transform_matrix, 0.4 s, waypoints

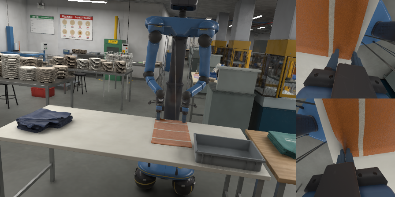R 269 -108 15, 0 0 -100, 100 7 0, 7. L 258 113 24, 0 0 -100, -100 -6 0, 42. Base. Camera 2190 28 687, -96 -12 -25, -14 99 8
right matrix: -0.068 0.998 0.003 0.269 0.998 0.068 0.002 -0.108 0.002 0.003 -1.000 0.015; gripper: 0.007
left matrix: 0.065 -0.998 0.004 0.258 -0.998 -0.064 0.004 0.113 -0.003 -0.004 -1.000 0.024; gripper: 0.042
base: 0.000 0.000 0.000

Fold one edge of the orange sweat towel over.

right matrix: -0.068 0.998 -0.002 0.269 0.998 0.068 0.000 -0.109 0.000 -0.002 -1.000 0.013
left matrix: 0.065 -0.998 0.004 0.260 -0.998 -0.065 0.005 0.113 -0.004 -0.004 -1.000 0.022
